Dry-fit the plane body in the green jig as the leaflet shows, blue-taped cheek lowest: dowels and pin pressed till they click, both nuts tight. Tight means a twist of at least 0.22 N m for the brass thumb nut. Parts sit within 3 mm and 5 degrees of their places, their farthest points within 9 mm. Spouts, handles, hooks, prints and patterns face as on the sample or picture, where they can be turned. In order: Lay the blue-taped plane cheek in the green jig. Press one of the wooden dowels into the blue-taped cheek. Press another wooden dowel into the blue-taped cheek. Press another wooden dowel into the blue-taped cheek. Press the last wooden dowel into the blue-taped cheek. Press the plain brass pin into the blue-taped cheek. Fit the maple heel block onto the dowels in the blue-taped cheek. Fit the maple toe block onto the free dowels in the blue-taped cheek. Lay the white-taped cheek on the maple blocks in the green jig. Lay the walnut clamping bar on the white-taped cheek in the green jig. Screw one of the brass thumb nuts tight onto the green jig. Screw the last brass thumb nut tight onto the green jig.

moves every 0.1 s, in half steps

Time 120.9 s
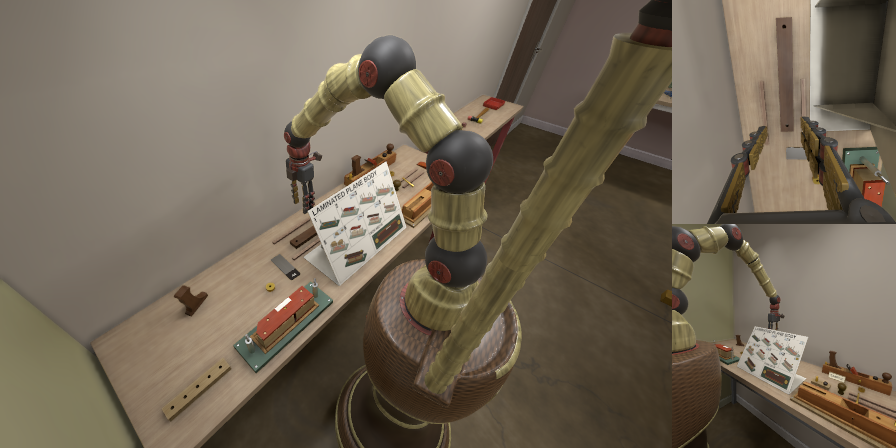C544 R471684470500600500572500430054e522546407

R588538571
R581556563
R571572556
R554584540
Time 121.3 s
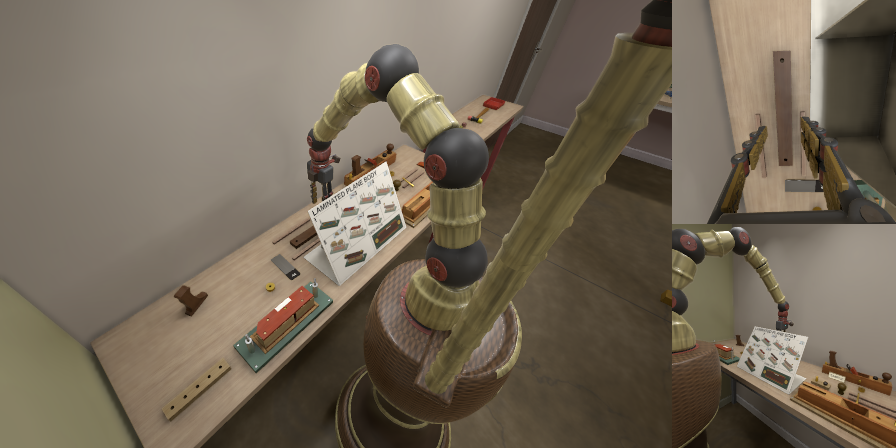C544 R486697483500600499572500430054e526552418

R534586525
R517574508
R508556500
R501530496
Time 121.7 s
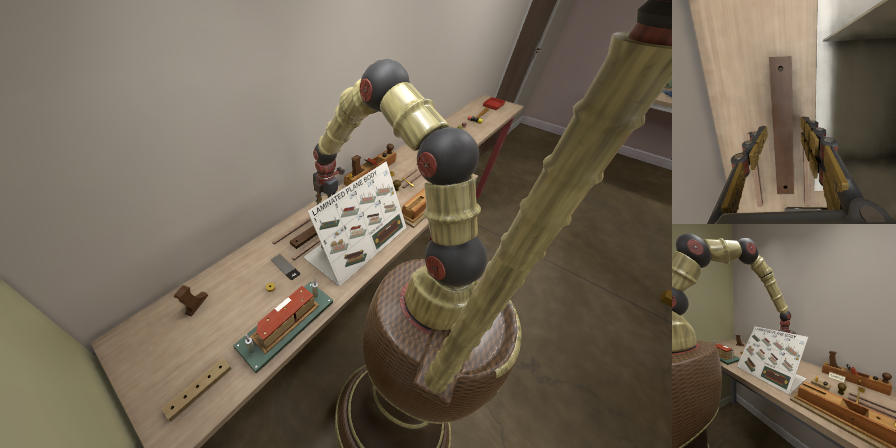C544 R490711486500600500572500430054e525561426

R500514494
hold
R500500497
hold
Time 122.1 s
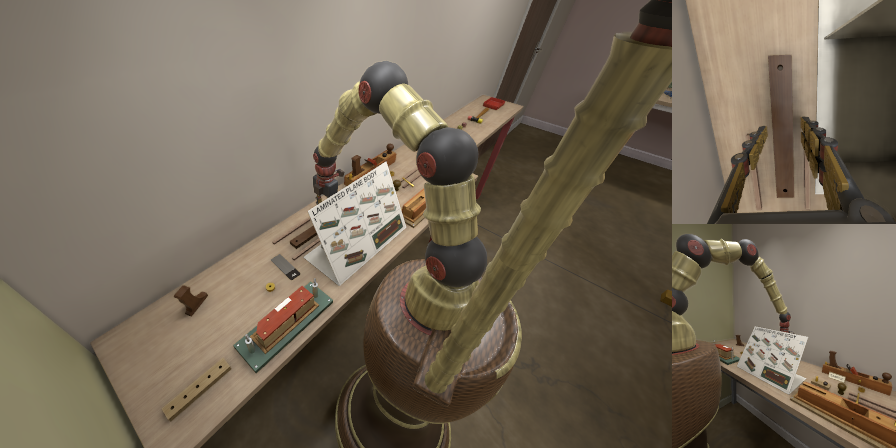C544 R489712486500600500572500430054e525563426

hold
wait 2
R500496494
R501496493
R500496494
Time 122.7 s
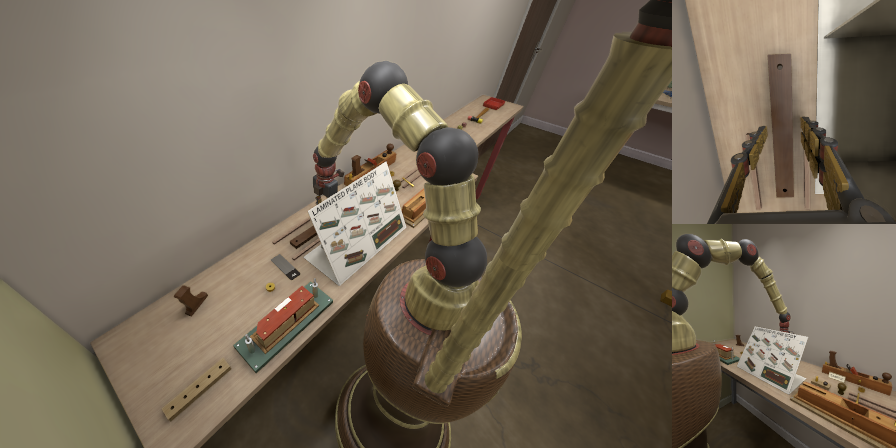C544 R489712485500600500572500430054e525563426

hold
R500496497
hold
R500498497
R499504496499502501500
R494514494
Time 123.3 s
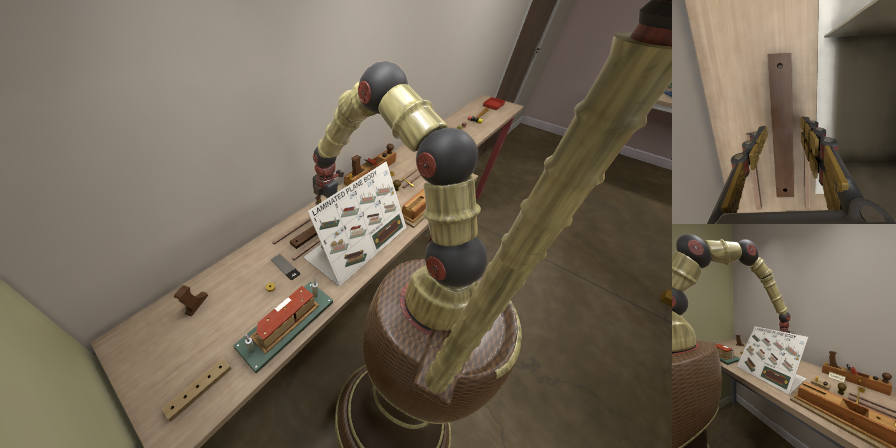C544 R489713485500600500571500430054e524563426

R492526494500502500500
R492534494
R496538496
R499532499
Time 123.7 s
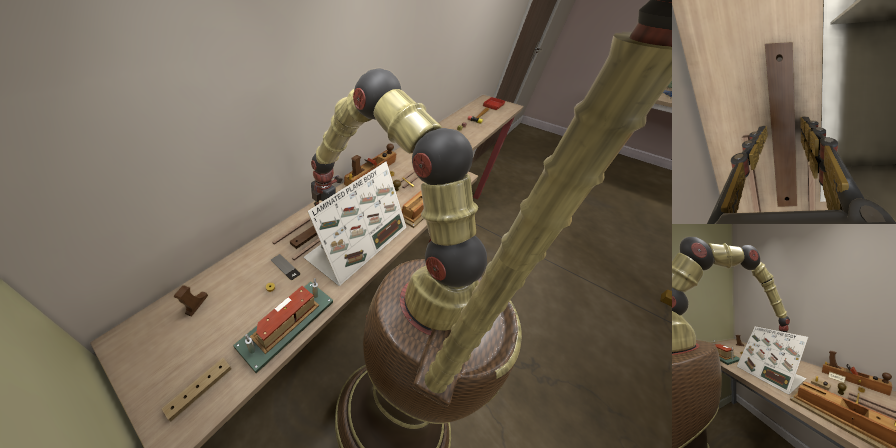C544 R487720484500600500571500429054e522568429

R501520499
R501510496
hold
hold
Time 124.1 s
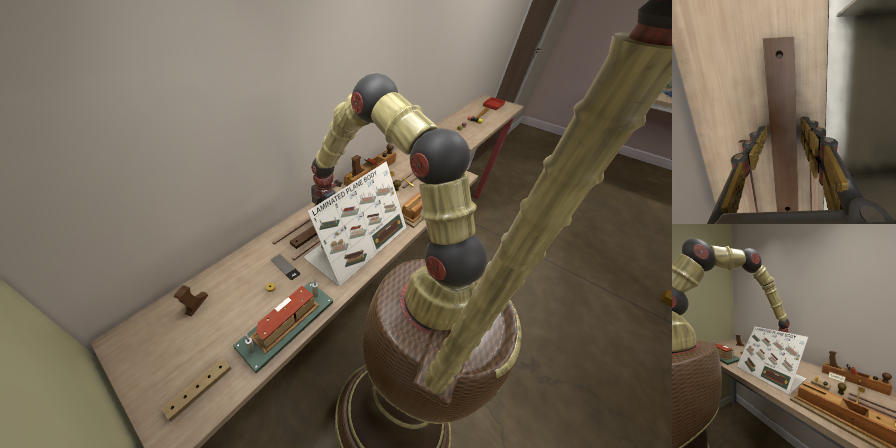C544 R487724484500600500571500429054e521570430

R501496499500500500477
hold
hold
R500496497
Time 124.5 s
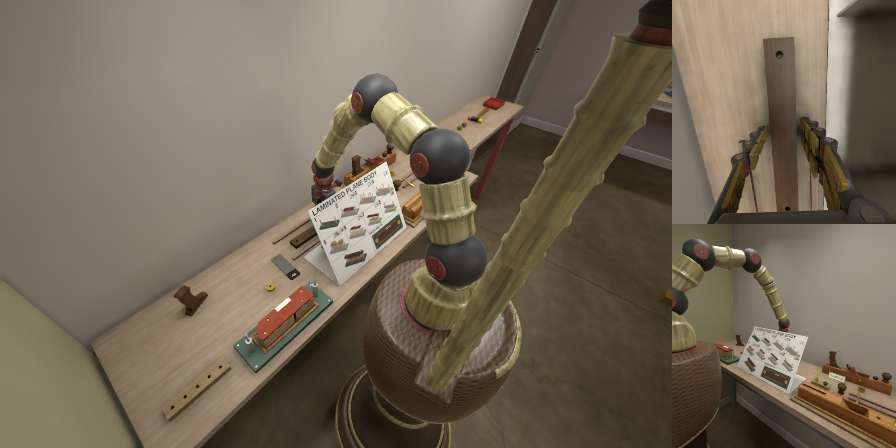C544 R488724485500600500571500429054e521570430

hold
hold
hold
hold
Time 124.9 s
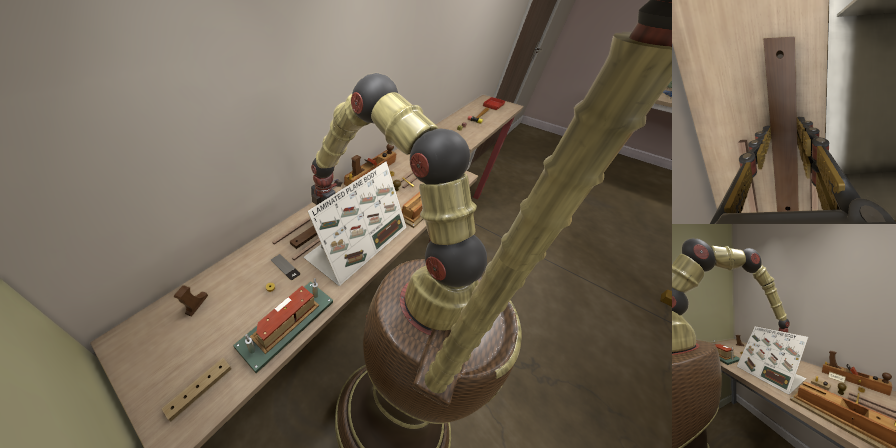C544 R487724484500600500571500429040e521570430

hold
hold
hold
hold
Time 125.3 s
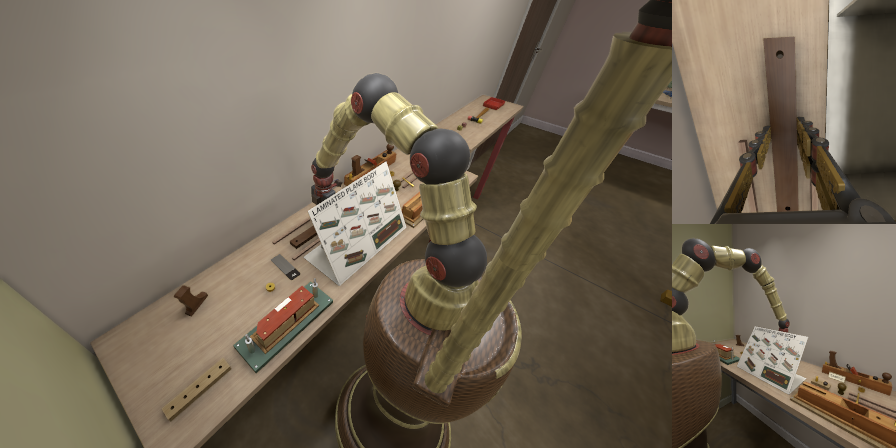C544 R487724484500600500571500429039e521570430

R501486499
R500474497
R497448494
R493426487
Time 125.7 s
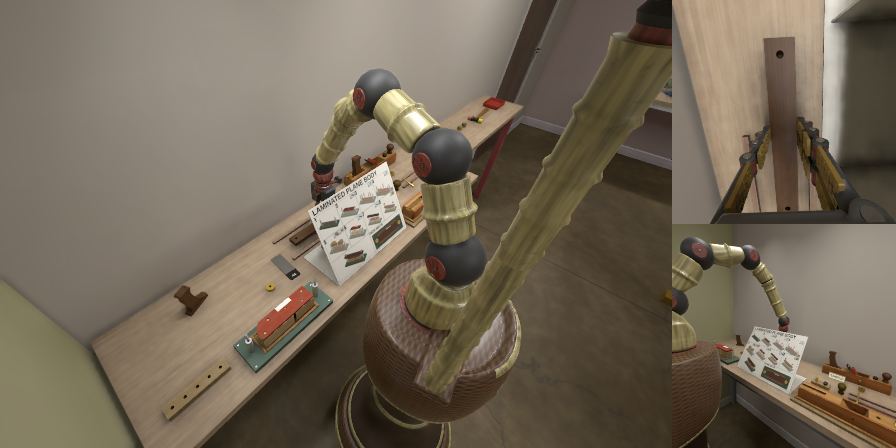C544 R487717484500600500571500429039e522567428

R486404477
R476398465
R462398451
R453406439
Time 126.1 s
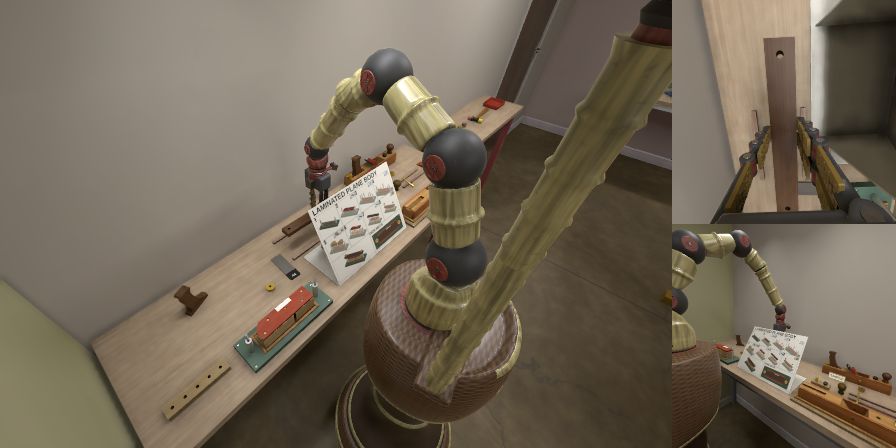C544 R483700478500600500571500429039e524554418

R443418429
R439430422499500501500
R435444415
R431452411
